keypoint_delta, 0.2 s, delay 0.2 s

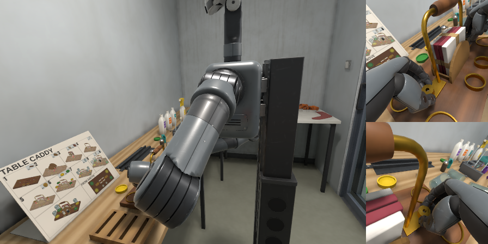R -108 497 928, -34 94 -2, -27 -7 96, 16, tips 17 31 123, 25 67 125, 6 60 124, -14 42 57. L -183 497 707, 23 94 27, 63 7 -77, 18, tips 18 -31 123, 25 -66 124, 6 -64 123, -13 -41 62. Base. Camera 545, -2 27 96, 100 6 0

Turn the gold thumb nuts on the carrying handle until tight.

R497500499493498514501500485t512534484i498475490m500490496r500500500 L492499508500500494529502476t503466484i498520493m500514494r500500497
